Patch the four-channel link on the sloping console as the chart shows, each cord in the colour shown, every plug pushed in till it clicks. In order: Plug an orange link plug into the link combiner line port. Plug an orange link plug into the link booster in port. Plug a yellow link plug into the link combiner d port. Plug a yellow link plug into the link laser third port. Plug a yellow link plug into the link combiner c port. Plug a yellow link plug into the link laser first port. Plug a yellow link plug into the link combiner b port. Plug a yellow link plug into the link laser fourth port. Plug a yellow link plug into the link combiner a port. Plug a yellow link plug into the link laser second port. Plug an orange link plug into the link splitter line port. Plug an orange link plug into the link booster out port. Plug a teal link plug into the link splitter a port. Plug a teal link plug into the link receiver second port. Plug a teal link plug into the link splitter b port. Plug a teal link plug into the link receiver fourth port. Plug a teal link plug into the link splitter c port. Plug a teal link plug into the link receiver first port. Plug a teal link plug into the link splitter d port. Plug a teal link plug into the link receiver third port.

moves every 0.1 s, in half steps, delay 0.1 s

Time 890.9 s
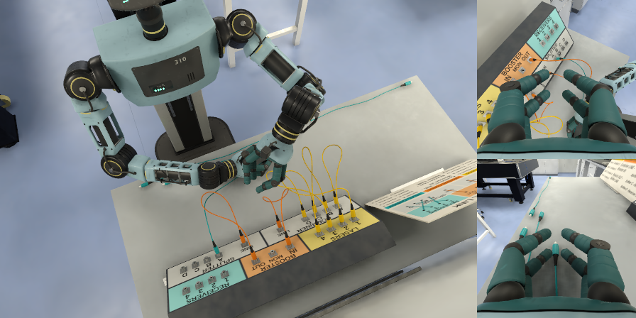C567 R517761361585533541544500410014t519485631i519515631m481515631r481485631e395746354 L506696317456571444421500562019t519518631i519482631m481482631r481518631e545714396

R499520503
hold
R496506501
hold
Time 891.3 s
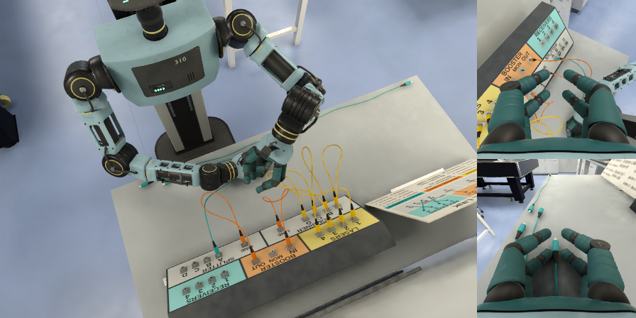C567 R517764361585533541544500410014t519485631i519515631m481515631r481485631e395747355 L506696317456571444421500562019t519518631i519482631m481482631r481518631e545714396

hold
R498502501m500492499r500508499
Rm500484493r500516493
Rm500486494r500515494
Rm499492496r499509496
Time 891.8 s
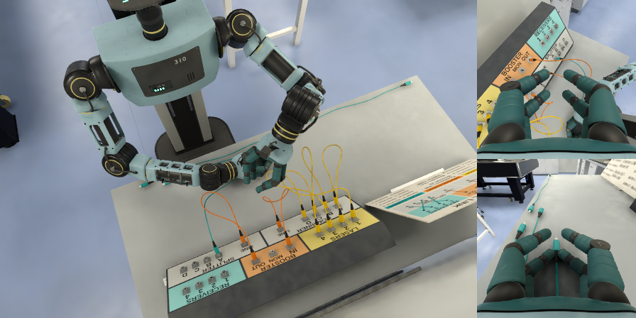C567 R517764361585532541544500410014t519485631i519515631m481509630r481490630e395747355 L506696317456571444421500562019t519518631i519482631m481482631r481518631e545714396

Rm499492496r498508496
Rm499492496r498508496
Rm499492496r498508496
Rm499493497r497507497
Rm499493497r497507497
Rm499493497r497507497
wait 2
R498482501
R494460502
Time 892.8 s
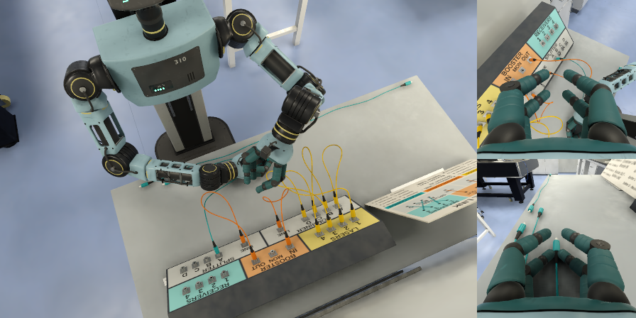C567 R517764361585532541544500410014t519485631i519515631m481509629r481490630e395747355 L506696317456571444421500562019t519518631i519482631m481482631r481518631e545714396

R484426514501498502500
R469398526499500504500
R453374523498504507500
R442360510496510512500
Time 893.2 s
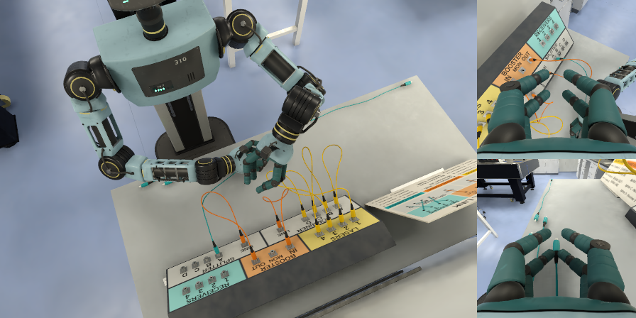C567 R514752363584534541544501410014t519485631i519515631m481509629r481490630e393745353 L506696317456570444421500562019t519518631i519482631m481482631r481518631e545714396

R434352493496514514500
R433350483495516517500
R431352473495520517500
R427358462495526517500
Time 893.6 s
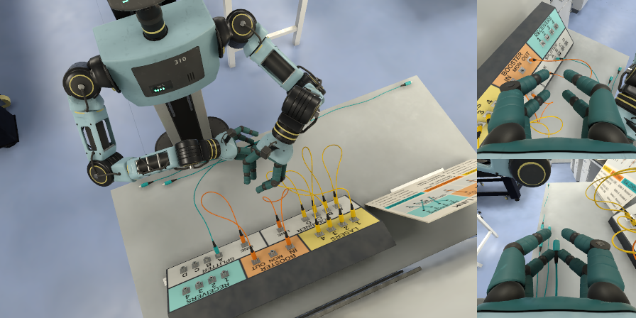C567 R504729362584542534536501407014t519485631i519515631m481509629r481490630e389740345 L506696317456570444421500562019t519518631i519482631m481482631r481518631e545714396

R425370443496536518500
R423382423498544520500e486424441
R422402402502554523500
R423420387502562523500
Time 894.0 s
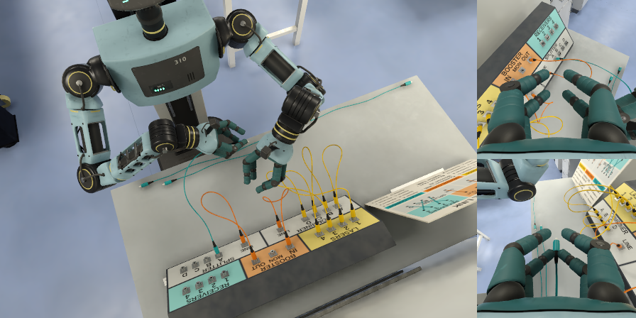C567 R492709351584551516517502401014t519485631i519515631m481509629r481490630e387730336 L506696317456570444421500562019t519518631i519482631m481482631r481518631e545714396

R423440376503570522500
R426454367505576521500
R431466361505582521500
R434474358508584523500
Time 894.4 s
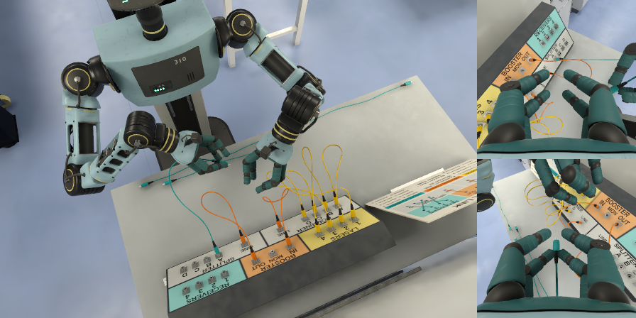C567 R480699330578561486478505402014t519485631i519515631m481509629r481490630e383719329 L506696317456570444421500562019t519518631i519482631m481482631r481518631e545714396

R436482353508586523500
R440492351510584522500
R446504349512582523500
R457520350514578523500
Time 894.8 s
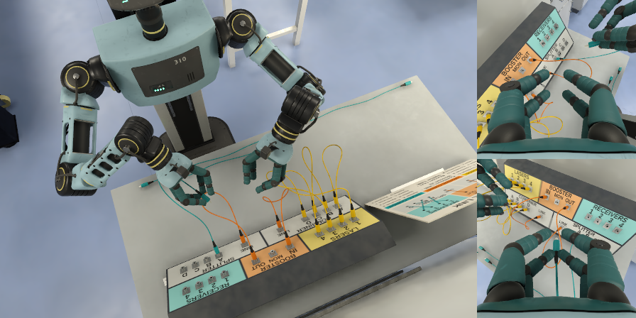C567 R471697309560570461441505419014t519485631i519515631m481509629r481490630e382710325 L506696317456571444421500562019t519518631i519482631m481482631r481518631e545714396

R474546357516568522500
R492570367518558521500
R511592386521544518500e555488500
R524602403520532516500e558490503
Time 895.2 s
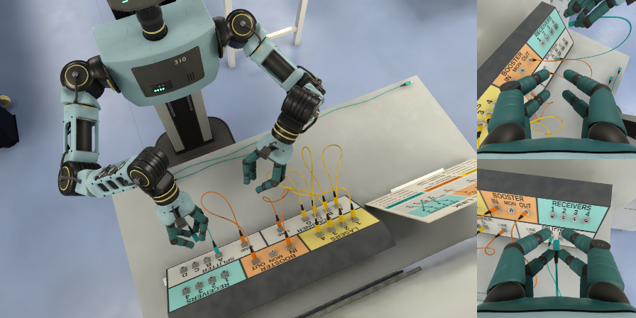C567 R466703285532580450415502448014t519485631i519515631m481509629r481490630e388705324 L506696317456571444421500561019t519518631i519482631m481482631r481518631e545714396

R525592426517522513500
R520572447511514509500
R511544471506508504500
R504520488503504501500
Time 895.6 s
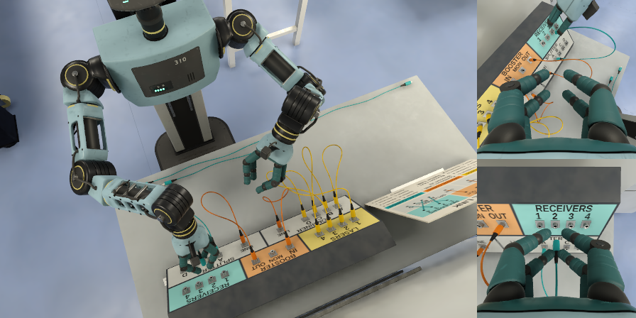C567 R470719270518588456407500462014t519485631i519515631m481509629r481490630e397703324 L506696316456571444421500561019t519518631i519482631m481482631r481518631e545714396

hold
R498502501
hold
R498500501
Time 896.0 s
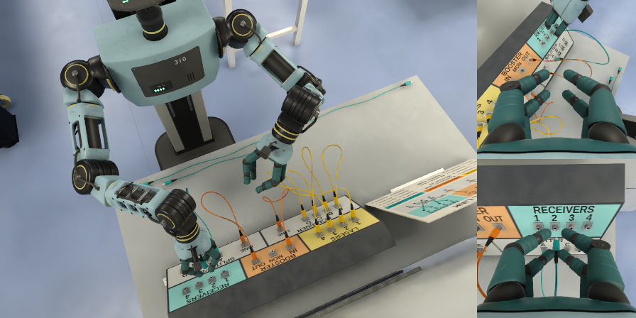C567 R470721269517589457407500463014t519485631i519515631m481509629r481490630e398703325 L506696317456571444421500562019t519518631i519482631m481482631r481518631e545714396

hold
hold
R501502497
R504510492500498500500
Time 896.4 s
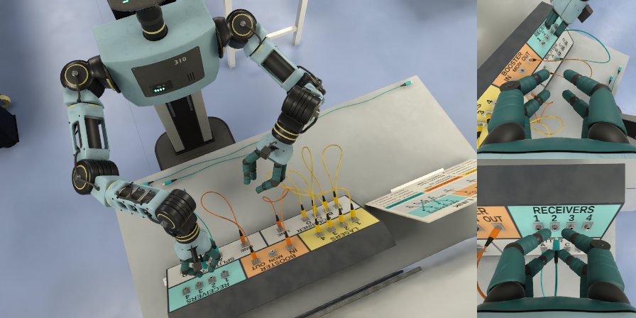C567 R470721269517588457407500463014t519485631i519515631m481509629r481490630e398704325 L506696317456571444421500562019t519518631i519482631m481482631r481518631e545714396

R506516487
R508520487499498498500
R508518487499498498500
R508516487
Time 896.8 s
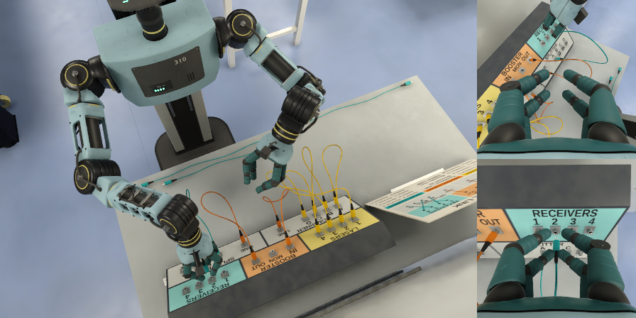C567 R472724267518589457407500462014t519485631i519515631m481509629r481490630e399704325 L506696317456571444421500562019t519518631i519482631m481482631r481518631e545714396

R506514487
R504512488
R504512488
R504514486
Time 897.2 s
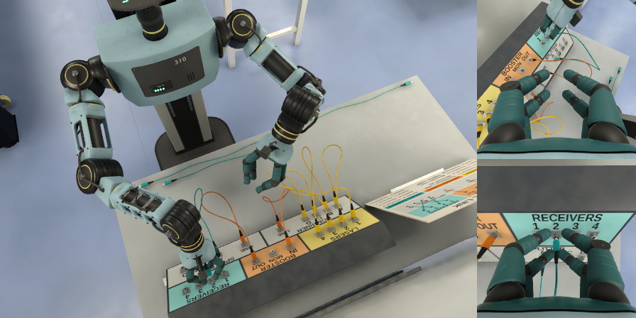C567 R473726265518589457408500462014t519485631i519515631m481509629r481490630e401704325 L506696317456571444421500562019t519518631i519482631m481482631r481518631e545714396

R504516486
R505518483
R505518483
R504518482m500494498
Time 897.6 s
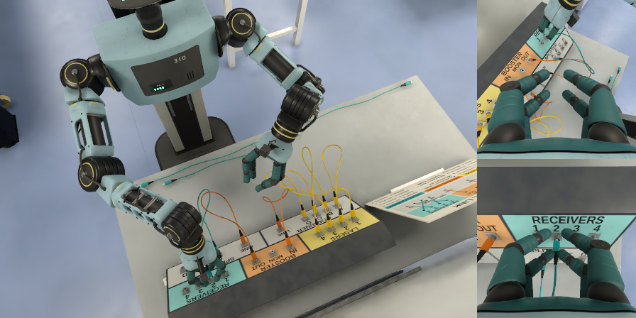C567 R474727264518589457408500462014t519485631i519515631m481509629r481489629e402703326 L505695317456570444421500562019t519518631i519482631m481482631r481518631e545714396

R502514487
hold
R500510494
R496502501
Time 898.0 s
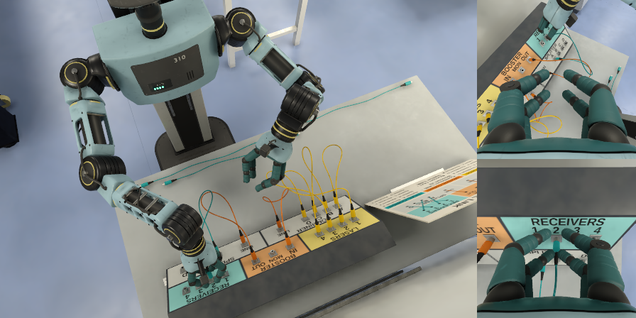C567 R474728263518589457408500462014t519485631i519515631m481509628r481490629e403703326 L505695317456570444421500562019t519518631i519482631m481482631r481518631e545714396

R495498504
hold
hold
hold
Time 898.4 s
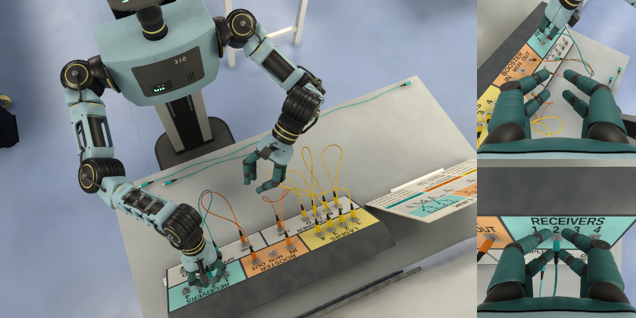C567 R474728263518589457408500462014t519485631i519515631m481509629r481489629e402704326 L506696316456571444421500562019t519518631i519482631m481482631r481518631e545714396

hold
hold
Rm500495498r500505498 L481506507499504503500m500501500
R498496505m500499500r500502500 L458516514496506506500t500494498i500509497m500509497r500492497
R493476517t500499500i500501500m500501500r500499500 L424530526493512509500t500497500i500503500m500503500r500497500
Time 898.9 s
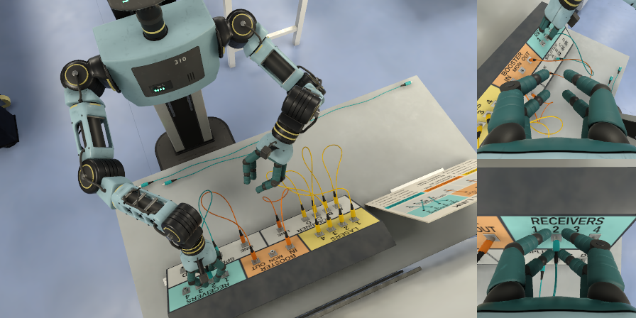C567 R474727264518588457408500462014t519485631i519515631m481509629r481489629e402704326 L505696317456570444421500562019t519518631i519482631m481482631r481518631e545714396

R486452532499498498500t500498500i500503500m500503500r500498500 L397542538489518512500t500493498i500510497m500510497r500490497
R474416560497492497500 L372552546487524517500t500502501i500498501m500498501r500502501
R463390583492482494500m500504500r500496500e447488487 L360556553486526520500t500502501
R451374597487470492500t500499500m500505501r500496501 L353560553486526520500i500496502r500504502
